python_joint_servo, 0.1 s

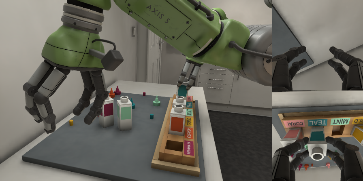R joints -13 -47 72 101 126 138 51, 399 -127 144, 30 5 -95, 1 100 5, 37, tips 18 -27 146, 18 26 146, -18 26 146, -18 -27 146. L joints 20 13 63 47 126 139 -10, 595 383 208, 23 8 -97, 42 89 18, 55, tips 18 36 147, 18 -36 147, -18 -36 147, -18 35 147. Torso joints 740. Base. Camera 403 651 355, 23 -92 -31, -97 -25 2
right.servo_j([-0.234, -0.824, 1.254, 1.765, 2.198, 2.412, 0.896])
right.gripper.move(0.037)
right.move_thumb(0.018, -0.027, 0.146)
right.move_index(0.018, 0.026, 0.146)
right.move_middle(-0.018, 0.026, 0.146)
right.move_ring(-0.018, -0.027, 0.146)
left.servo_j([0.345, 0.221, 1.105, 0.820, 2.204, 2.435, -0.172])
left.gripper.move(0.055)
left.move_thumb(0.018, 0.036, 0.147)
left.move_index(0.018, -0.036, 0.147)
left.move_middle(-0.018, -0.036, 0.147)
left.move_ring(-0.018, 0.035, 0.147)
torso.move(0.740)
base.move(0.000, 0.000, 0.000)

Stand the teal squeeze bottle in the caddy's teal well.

right.servo_j([-0.282, -0.778, 1.292, 1.634, 2.120, 2.455, 0.884])
right.gripper.move(0.023)
right.move_thumb(0.018, -0.018, 0.144)
right.move_index(0.018, 0.014, 0.142)
right.move_middle(-0.018, 0.014, 0.142)
right.move_ring(-0.018, -0.013, 0.142)
left.servo_j([0.345, 0.220, 1.106, 0.820, 2.204, 2.435, -0.172])
left.move_thumb(0.018, 0.035, 0.147)
left.move_ring(-0.018, 0.036, 0.147)
